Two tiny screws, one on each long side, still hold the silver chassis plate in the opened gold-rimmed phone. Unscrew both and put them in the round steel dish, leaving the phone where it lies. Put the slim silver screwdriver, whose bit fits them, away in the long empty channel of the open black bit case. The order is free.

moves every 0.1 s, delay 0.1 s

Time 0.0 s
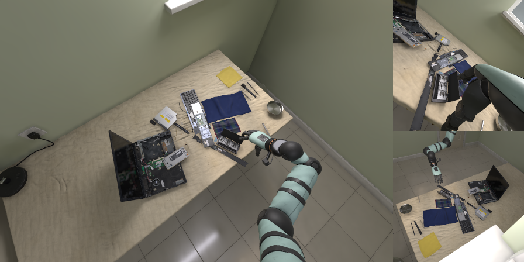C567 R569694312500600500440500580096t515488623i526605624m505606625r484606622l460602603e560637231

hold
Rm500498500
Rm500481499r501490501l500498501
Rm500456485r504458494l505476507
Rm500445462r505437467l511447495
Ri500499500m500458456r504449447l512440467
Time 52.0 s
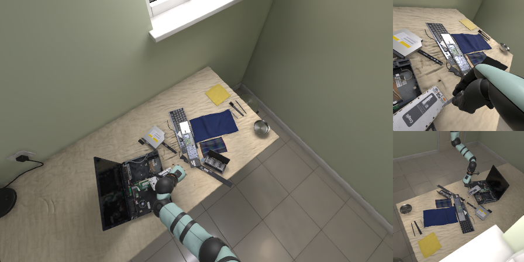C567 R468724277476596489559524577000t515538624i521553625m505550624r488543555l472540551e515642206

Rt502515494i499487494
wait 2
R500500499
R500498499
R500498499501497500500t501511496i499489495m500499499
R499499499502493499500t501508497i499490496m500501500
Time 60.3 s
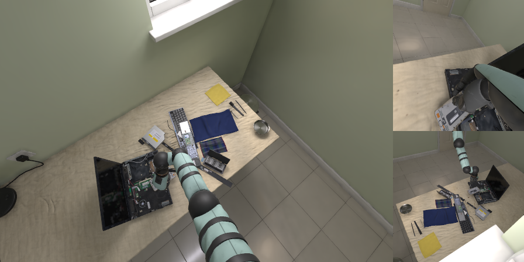C567 R460720268513598517452521415000t514538623i521554625m505551624r488543555l472540551e506629241

R502499511493554510500i499487494
R507499511494554512500
R509499507496554513500
R508500503499552511500
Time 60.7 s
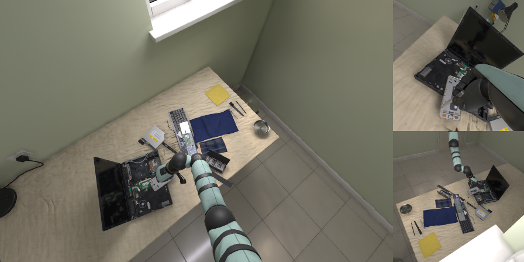C567 R461719272508600501406507467000t514539624i521553625m505551624r488543555l472540551e519637230

R505500501501550508500
R503500499502544504500
R502500499502537501500
R500499500502533500500
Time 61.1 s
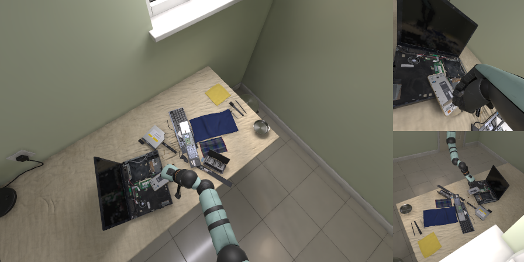C567 R462719272495600499411496546000t514539624i521553625m505551624r488543555l472540551e528644201

R500500500502531500500
R500500500502531500500
R500499500502531499500
R500500499501530499500
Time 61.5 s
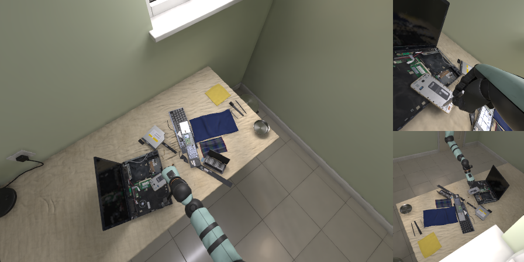C567 R462719273494600502437495578000t514539624i521553625m505551624r488543555l472540551e533644191

R500500500501531499500
R500500500500532499500
R499500500500533499500
R501501502498538499500
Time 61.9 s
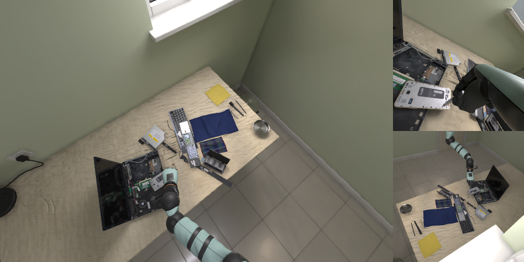C567 R462719273496600504486495599000t514539624i521553625m505551624r488543555l472540551e530644195

R501500505494546500500
R502499506492547501500
R503499506492539502500
R506501503494526501500
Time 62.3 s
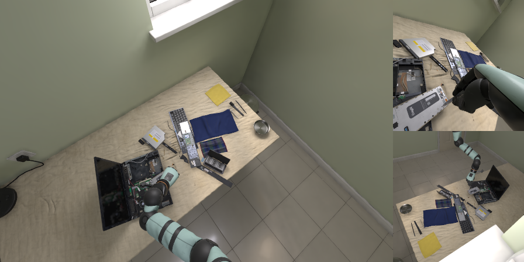C567 R463719275495600500543502590000t514539624i521553625m505551624r488543555l472540551e508641205

R503502502497511500500
Rt502512496i499489496m500498499
R501501499499500499500t502510497i499490496m500499499
Rt502509497
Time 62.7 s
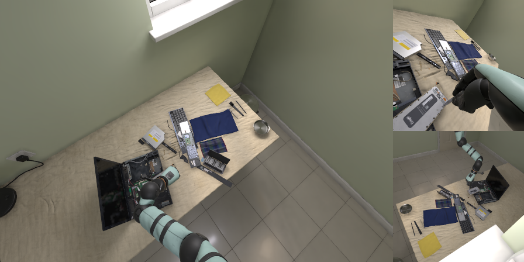C567 R464720275493600496562508578000t515539624i521554625m505551624r488543555l472540551e500638210

hold
Rm500499500
hold
R501499500
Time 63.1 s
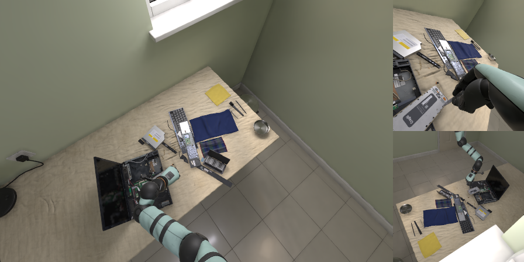C567 R464720275494600495562508578000t515538624i521553625m505551624r488543555l472540551e500638210

R502498499
R503499499
hold
R501501500
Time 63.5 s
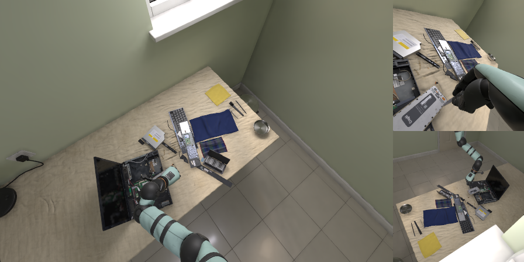C567 R465719275494600495562508578000t515538624i521553625m505551624r488543555l472540551e500638210

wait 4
R499500500
hold
R499501500
hold
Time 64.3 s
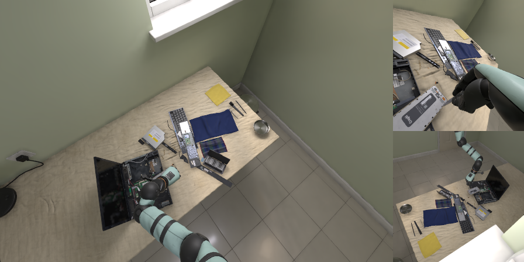C567 R465720275494600495562508578000t515538624i521553625m505551624r488543555l472540551e500638210

R500501500
R499502500
hold
hold
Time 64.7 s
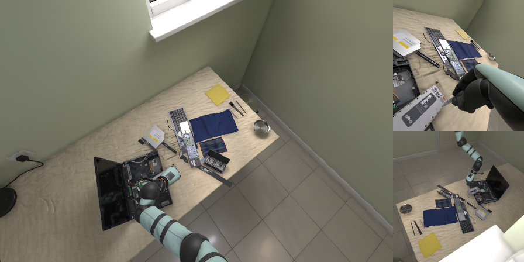C567 R465720275494600495562508578000t515538624i521553625m505551624r488543555l472540551e500638210

hold
R500501500
hold
R501502500
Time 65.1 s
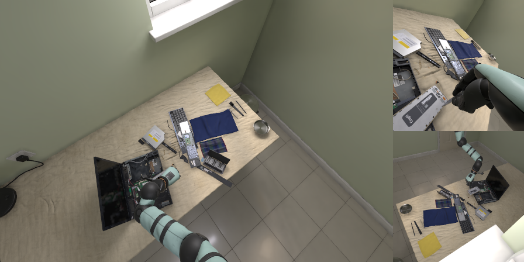C567 R464721275494600495562508578000t515538624i521553625m505551624r488543555l472540551e500638210

R501502500
R501502500
R500502500
R500502500
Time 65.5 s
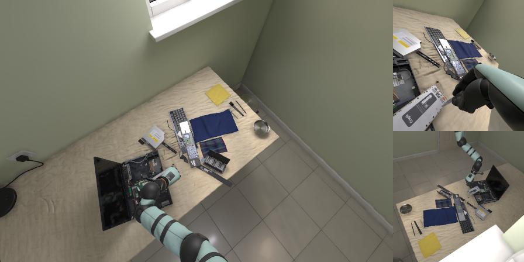C567 R465721275494600495562508578000t515538624i521553625m505551624r488543555l472540551e500638210

hold
hold
hold
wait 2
R500501500
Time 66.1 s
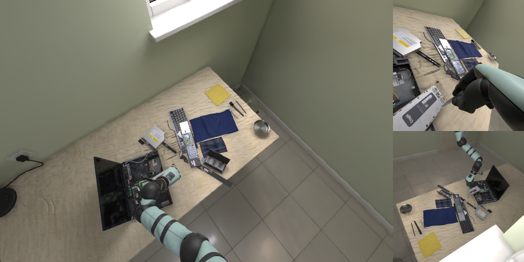C567 R465722275494600495562508578000t515538624i521553625m505551624r488543555l472540551e500638210

R500502500
R500502500
R499502500
R499502500
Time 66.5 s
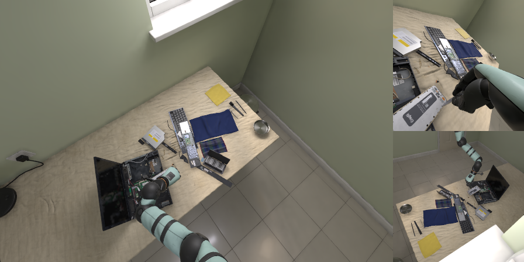C567 R465722275494600495562508578000t515538624i521553625m505551624r488543555l472540551e500638210

R500502500
R500503500
hold
R500502499
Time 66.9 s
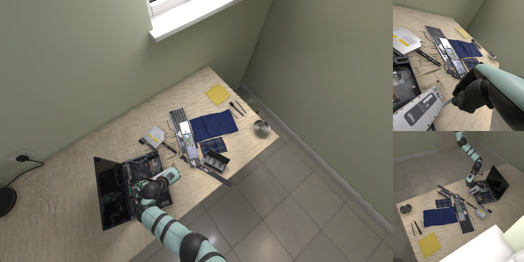C567 R464723275494600495562508578000t515538624i521553625m505551624r488543555l472540551e500638210

Ri499491496
Rt501511496i499490496
Rt501513495i499489495m500499499
Rt501515495i499488495m500498499
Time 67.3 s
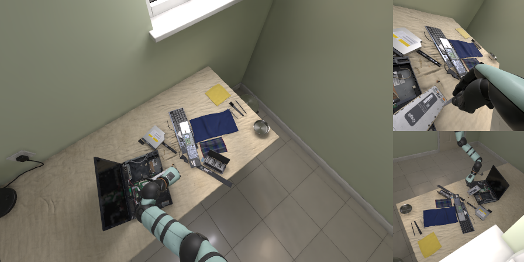C567 R464723275494600495562508578000t515538624i521553625m505550624r488543555l472540551e500638210

hold
hold
hold
hold
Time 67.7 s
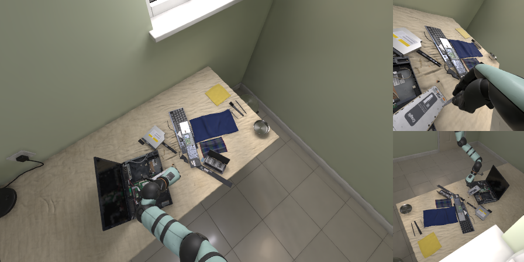C567 R464723275494600495562508578000t515539624i521553625m505551624r488543555l472540551e500638210

hold
hold
hold
R500501499501493500500
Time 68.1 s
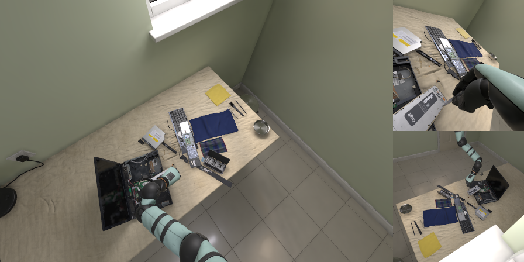C567 R464723275494600495562508578000t515539624i521554625m505551624r488543555l472540551e500638210

R500502498502485501500
R502502496504479502500
R502502495505474503500
R503502495506471504500
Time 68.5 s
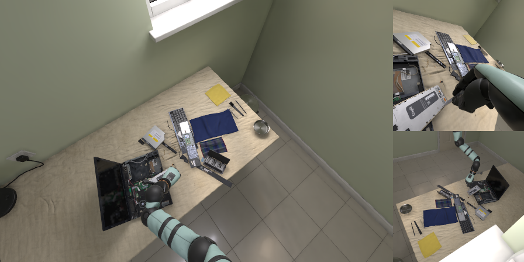C567 R464723275493600497546505589000t515539624i521554625m505551624r488543555l472540551e508641206

R505503496506470505500
R505503497505470506500
R505503499503470506500
R505503499502471506500
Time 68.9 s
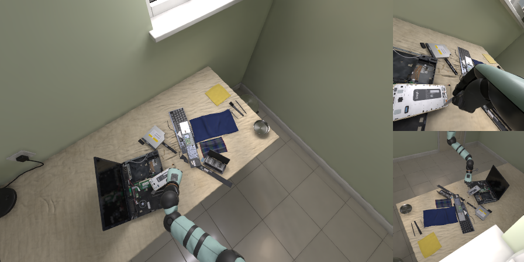C567 R465724274488599501503499600000t515539624i521554625m505550623r488543555l472540551e529644196

R505503499502473506500
R504503498503472506500
R503503499504471506500
R503503499504471505500
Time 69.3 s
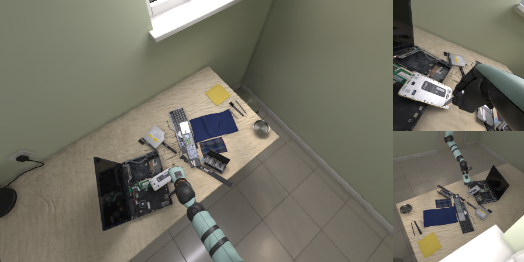C567 R467724274481598498467495594000t515539624i521554625m505550623r488543555l472540551e535644189

R502503499505470503500
R501502499505470502500
R501502499504471502500
R500503499504475502500
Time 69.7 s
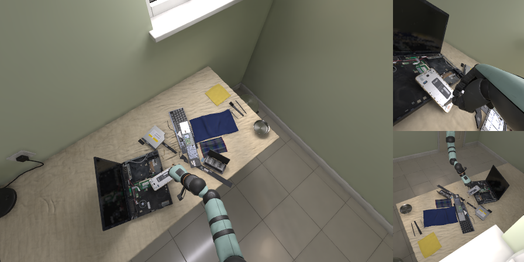C567 R467724274477597496426485566000t515539624i521554625m505550623r488543555l472540551e530644195

R500502500503480502500
R500502499501488501500
hold
R500502498
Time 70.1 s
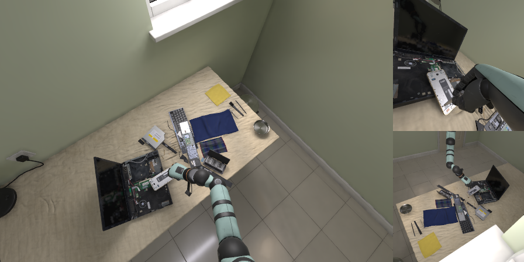C567 R468724274476597494411481542000t515539624i521554625m505550624r488543555l472540551e529643207

hold
hold
R501500500
R501499501
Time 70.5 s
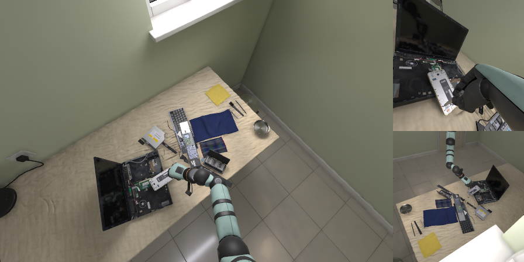C567 R468724274476597494411481541000t515539624i521554625m505550624r488543555l472540551e529643207

R501497501t500511496i499488495m500499500
R500496500t500509497i499490496m500501501
R500496500m500501500
R500495500
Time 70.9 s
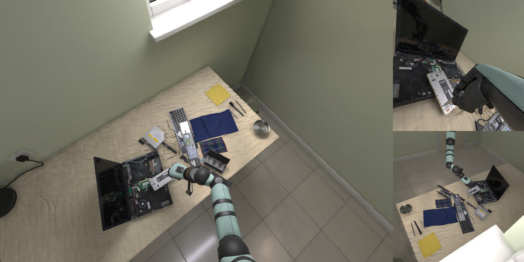C567 R468723274476597494411481541000t515539624i521554625m505551624r488543555l472540551e529643207

R500495500
R500496500
R500496500
R500496500500502500500
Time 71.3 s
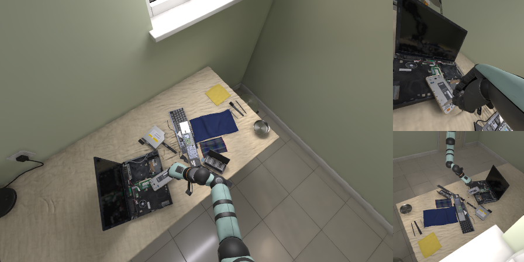C567 R468721274476597494411481541000t515539624i521554625m505551624r488543555l472540551e529643206

R499497500498511499500
R498498499496521498500
R498499498495528498500i499489496m500499500
R499500500495532498500t502512496i499488495m500498500
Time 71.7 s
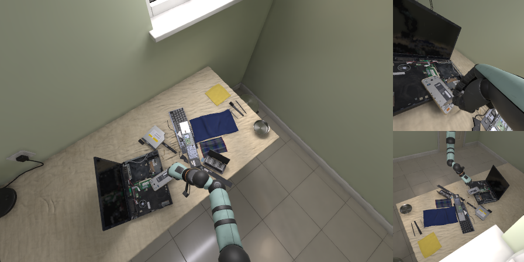C567 R467719274477597494418484556000t514539624i521554625m505552624r488543555l472540551e529644199

R500500500495533497500t502514494i499487494m500497499
R500499499495532497500t502515494
R500499500495532498500
R500500500495532498500
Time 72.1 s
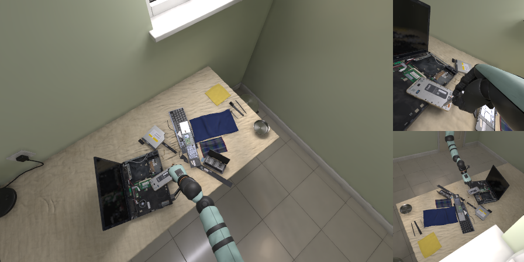C567 R467719274478598496453493588000t515539624i521553625m505551624r488543555l472540551e534643188

R499500501495532497500
R499499501495532497500
R499499500495531497500
R499500499494529497500
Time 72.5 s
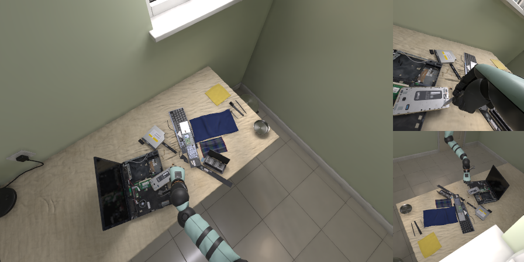C567 R467719275480598498499502600000t515539624i521553625m505551624r488543555l472540551e534644192

R498501500495523498500
R499502500498512498500
R500503499t501513495i499488495m500498499
Rt501509497i499490496m499500500
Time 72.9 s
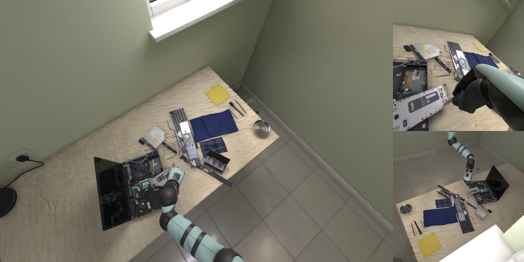C567 R467719274482598499531507595000t515539624i521553625m505551624r488543555l472540551e525644199

hold
hold
hold
hold
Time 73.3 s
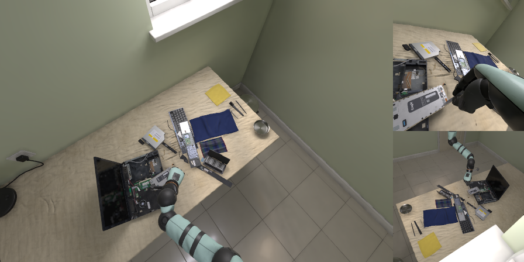C567 R467720274483598499532507595000t515538624i521554625m505551624r488543555l472540551e524644199

hold
R501500501
R501501501
R501502500
R500502499
R500502500
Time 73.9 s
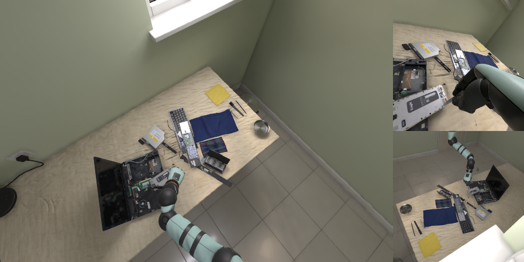C567 R467720274483598499532507595000t515538624i521554625m505551624r488543555l472540551e524644199

R500502500
R500502500
R500502500
R500502500
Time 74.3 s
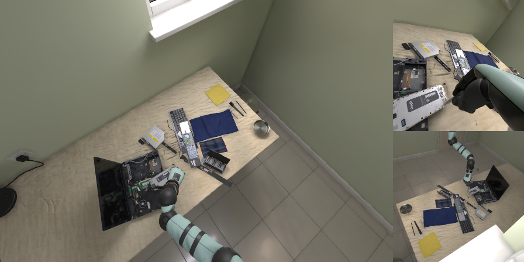C567 R467721274483598499532507595000t515538624i521554625m505551624r488543555l472540551e524644199

hold
R500501500
hold
hold
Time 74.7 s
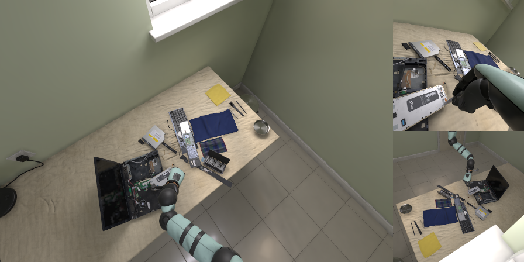C567 R467722274483598499531507595000t515538624i521554625m505551624r488543555l472540551e524644199

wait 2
R500500499
hold
R500500499
hold
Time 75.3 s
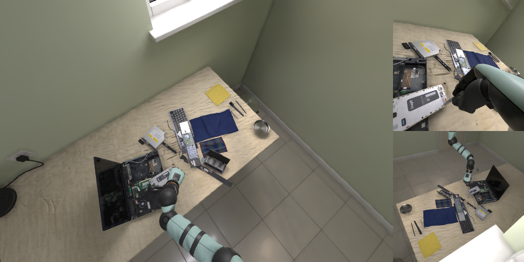C567 R467722274483598499531507595000t515538624i521554625m505551624r488543555l472540551e524644199

hold
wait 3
R500498500
R500496500
R500496499
